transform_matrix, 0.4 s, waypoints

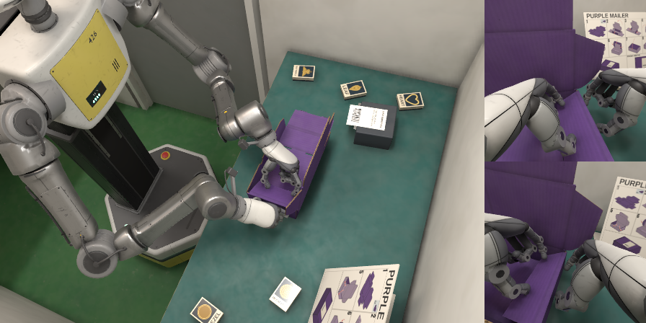R 644 -93 54, 3 42 -91, 100 -6 1, 30, tips 14 19 131, 17 83 134, 7 47 79, -11 43 70. L 642 -31 62, 3 -53 -85, -100 -7 0, 41, tips 13 -12 130, 16 -91 132, 7 -47 80, -11 -43 71. Base. Camera 874 -486 1188, -29 39 -87, 91 39 -13
right matrix: 0.049 0.998 0.034 0.644 0.904 -0.059 0.423 -0.093 0.425 0.010 -0.905 0.054; gripper: 0.030; thumb: 0.014 0.019 0.131; index: 0.017 0.083 0.134; middle: 0.007 0.047 0.079; ring: -0.011 0.043 0.070
left matrix: 0.059 -0.998 0.034 0.642 -0.844 -0.068 -0.532 -0.031 0.533 0.003 -0.846 0.062; gripper: 0.041; thumb: 0.013 -0.012 0.130; index: 0.016 -0.091 0.132; middle: 0.007 -0.047 0.080; ring: -0.011 -0.043 0.071
base: 0.000 0.000 0.000

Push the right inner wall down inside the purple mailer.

right matrix: 0.050 0.998 0.034 0.644 0.904 -0.060 0.424 -0.092 0.425 0.009 -0.905 0.046; gripper: 0.040; thumb: 0.012 0.010 0.131; index: 0.016 0.091 0.132; middle: 0.007 0.047 0.081; ring: -0.011 0.043 0.072
left matrix: 0.058 -0.998 0.036 0.641 -0.844 -0.068 -0.531 -0.037 0.533 0.000 -0.846 0.039; gripper: 0.042; thumb: 0.013 -0.011 0.130
